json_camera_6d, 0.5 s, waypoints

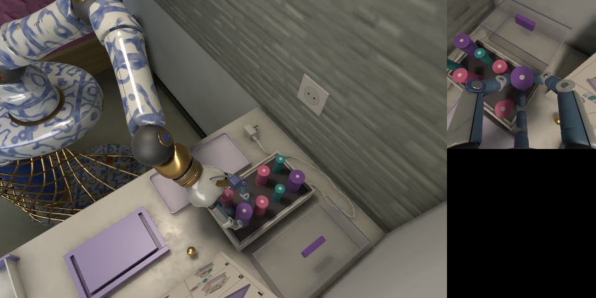R 32 138 650, 63 57 52, -65 76 -6, 37, tips 0 -27 147, 25 14 147, -21 12 146. Base. Camera 749, 0 -52 -85
{"arm": {"position": [0.032, 0.138, 0.650], "rotation": [0.431, 0.301, -0.851, -0.646, 0.761, -0.058], "gripper": 0.037, "thumb": [0.000, -0.027, 0.147], "index": [0.025, 0.014, 0.147], "middle": [-0.021, 0.012, 0.146]}, "base": [0.000, 0.000, 0.000]}

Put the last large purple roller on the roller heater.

{"arm": {"position": [0.031, 0.155, 0.678], "rotation": [0.431, 0.300, -0.851, -0.646, 0.761, -0.059], "gripper": 0.039, "thumb": [0.000, -0.028, 0.147], "index": [0.026, 0.015, 0.147], "middle": [-0.022, 0.013, 0.146]}, "base": [0.000, 0.000, 0.000]}
